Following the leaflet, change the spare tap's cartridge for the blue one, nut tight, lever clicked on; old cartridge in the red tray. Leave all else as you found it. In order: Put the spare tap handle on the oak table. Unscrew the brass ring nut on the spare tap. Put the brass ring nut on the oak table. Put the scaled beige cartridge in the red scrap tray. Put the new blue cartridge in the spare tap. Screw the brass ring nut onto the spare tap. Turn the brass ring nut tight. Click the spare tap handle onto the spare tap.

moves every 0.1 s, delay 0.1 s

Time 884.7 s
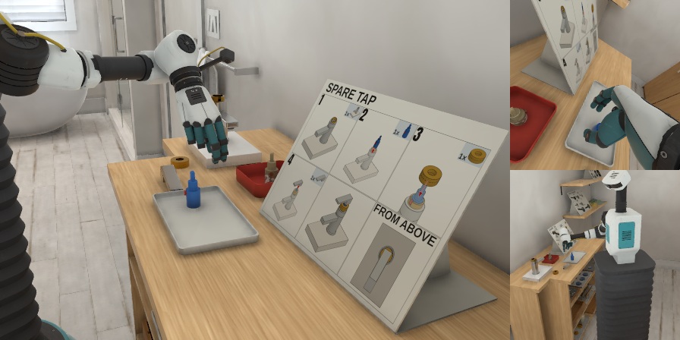C520 R477582501512599507532503405044t515517624i523576625m506576625r490540566l479539560e395531477

R480498485496507509500
R490498493498504505500
hold
hold
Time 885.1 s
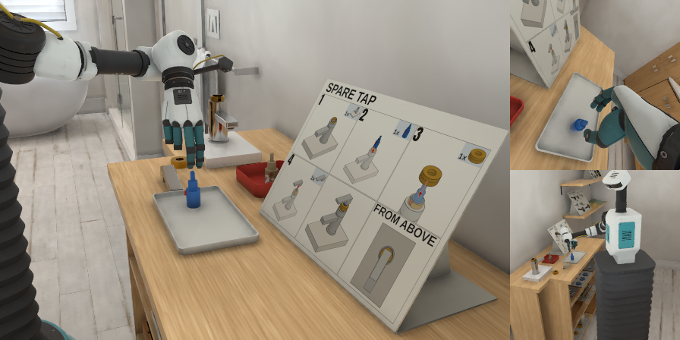C520 R468582494500600500522500402044t515517624i523576625m506576625r490540566l479539560e395526473

hold
hold
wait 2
R498509501t500505500i500495500m500496500
R497519502
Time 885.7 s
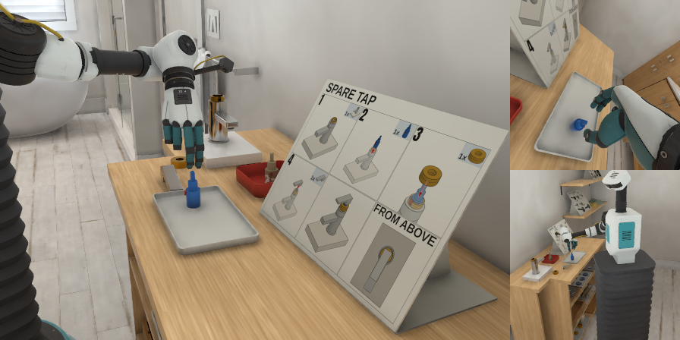C520 R468582494500600500521500402044t515517624i523576625m506576625r490540566l479539560e395526474

R496523502t500505500i500495500m500496500
R498519502t501500500i501500500m500501500
R499517501t501505500i500498500m500498500r500500499l500501499
R499515501t500502500i500499500m500497500r499500500l500501500
